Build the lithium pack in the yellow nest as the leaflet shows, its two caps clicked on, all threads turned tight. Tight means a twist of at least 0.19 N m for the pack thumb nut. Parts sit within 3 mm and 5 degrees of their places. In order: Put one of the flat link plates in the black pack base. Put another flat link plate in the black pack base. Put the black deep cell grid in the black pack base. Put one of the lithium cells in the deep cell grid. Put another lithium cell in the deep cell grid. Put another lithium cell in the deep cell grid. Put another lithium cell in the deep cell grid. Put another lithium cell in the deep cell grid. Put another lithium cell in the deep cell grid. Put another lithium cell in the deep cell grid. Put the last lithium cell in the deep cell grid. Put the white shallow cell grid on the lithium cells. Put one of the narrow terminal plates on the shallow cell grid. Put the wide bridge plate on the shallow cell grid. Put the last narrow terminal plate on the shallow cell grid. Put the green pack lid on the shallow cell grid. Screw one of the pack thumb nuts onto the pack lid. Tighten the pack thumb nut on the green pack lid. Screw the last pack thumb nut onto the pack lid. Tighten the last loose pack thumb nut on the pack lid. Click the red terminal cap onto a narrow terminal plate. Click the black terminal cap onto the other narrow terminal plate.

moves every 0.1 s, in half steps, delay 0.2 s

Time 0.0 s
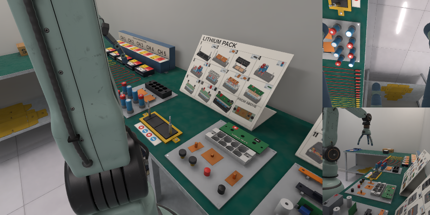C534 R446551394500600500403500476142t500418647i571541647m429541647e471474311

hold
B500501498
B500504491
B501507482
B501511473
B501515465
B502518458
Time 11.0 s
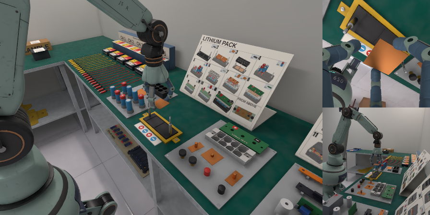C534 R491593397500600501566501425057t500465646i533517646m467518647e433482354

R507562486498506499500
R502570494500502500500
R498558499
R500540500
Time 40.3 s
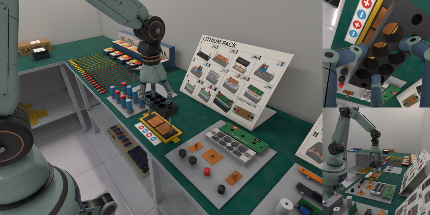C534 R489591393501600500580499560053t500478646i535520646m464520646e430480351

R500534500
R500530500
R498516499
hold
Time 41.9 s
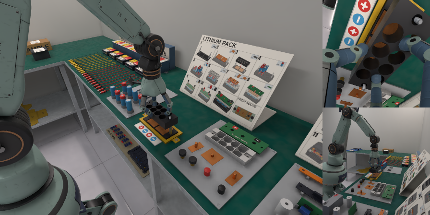C534 R489601393501600501580498559053t500478646i535521646m464521646e434482354

R500530500m519493495
R500538500
R500540500
R500532500
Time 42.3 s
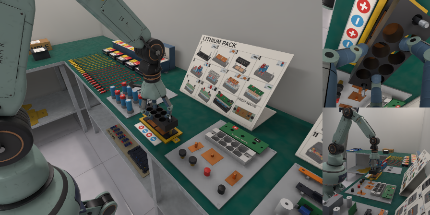C534 R489608393501600501580498559053t500478646i535521646m465521646e437484356

R500522500
R500510500
hold
hold
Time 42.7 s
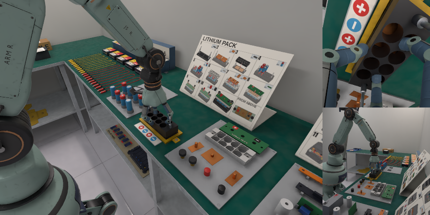C534 R489612393501600501580498559053t500478646i535521646m465521646e440486358

hold
R500500500t500504498i490496498m510496498
Rt500501500i499500500m501500500
Rt500498500i502501500m498501500
Rt500496500i503502500m497502500
Rt500483500i509505500m491505500
Rt500478501i512507500m488507500
Rt500483500i506503500m493503500
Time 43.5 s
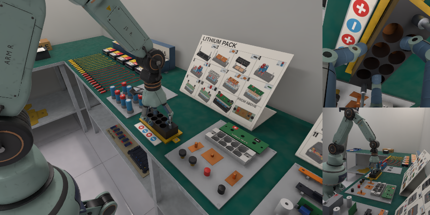C534 R489612393501600501580498559065t500471646i540523647m460524647e440486358

Rt500492500i499499500m501499500
Ri495497500m504497500
Ri495497500m504497500
Rm504497500
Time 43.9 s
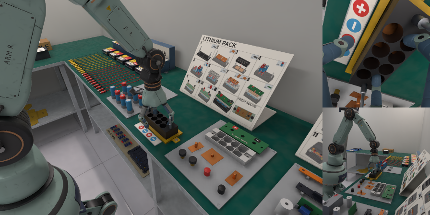C534 R489612393502600501580498559082t500454647i544525647m456526647e440486358

Rm503498500
Ri499499500
R500488500
R500468500
R498442499
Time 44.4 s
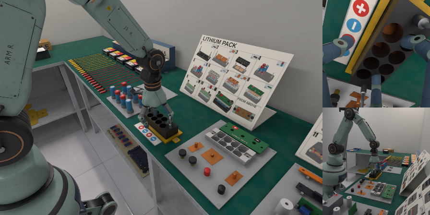C534 R489612393501600501580498559077t500454647i540523647m460523647e439486358

R499416502
R486420515
R463450535
R445482550t500512500i490494500m510494500
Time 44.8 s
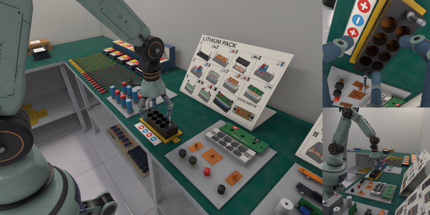C534 R488598394502600502580497559076t500454647i540523647m460523647e431481352

R438500558
R437508557499498502500t500512500i489494500m511494500
R434512557t500511500i489494500m511494500
R437512557t500503499i496498499m504498499
